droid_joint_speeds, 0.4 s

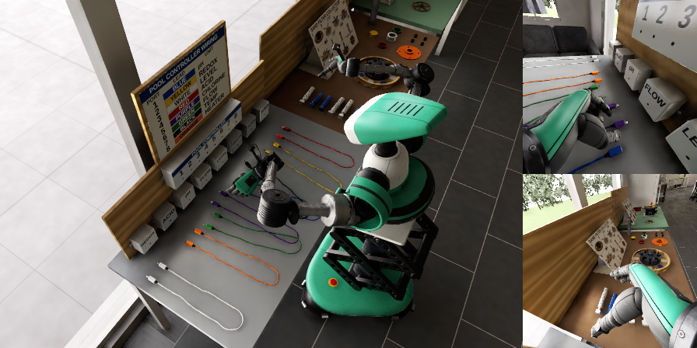R joints 149 86 -111 133 -128 103 -42, 495 -399 264, 70 1 -71, 1 -100 0, 96, tips 15 -12 123, 21 106 124, 4 106 125, -13 107 122, -28 104 102. L joints 127 44 -127 117 -128 93 0, 578 252 66, 64 0 -77, 1 -100 0, 17, tips 15 -25 125, 15 -69 126, 6 -44 75, -10 -40 66, -22 -39 60. Torso joints 160. Base. Camera -14 975 1353, 32 -52 -79, -85 -53 0

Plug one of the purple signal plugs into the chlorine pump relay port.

[0.00, 0.00, 0.00, 0.00, 0.00, 0.00, 0.00, 0.00, 0.000, 0.000, 0.000, 0.000, 0.000, 0.000, 0.000, 0.000, 0.000, 0.000, 0.000, 0.000, 0.000, 0.000, 0.000, -0.05, -0.02, -0.02, -0.08, -0.04, -0.06, -0.01, 0.83, 0.000, 0.000, 0.000, 0.000, 0.000, 0.000, 0.000, 0.000, 0.000, 0.000, 0.000, 0.000, 0.000, 0.000, 0.000, 0.000, 0.000, 0.000, 0.000]
